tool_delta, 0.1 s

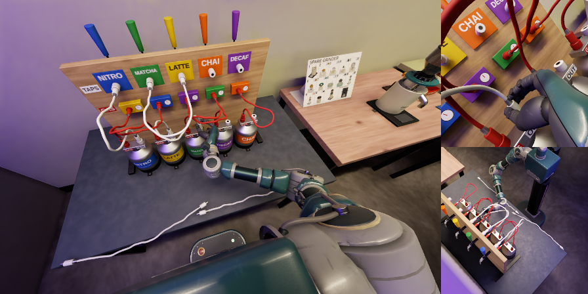R -98 503 463, -70 10 70, 69 -12 71, 8, tips 19 37 123, 25 60 125, 8 62 127, -10 43 56, -22 42 51. Base. Head -16 56. Camera 722, 0 83 56, 100 0 0

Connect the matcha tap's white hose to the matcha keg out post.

R489495500501498501492t502536480i495479490m497476487r500500500l500500501 B500500500
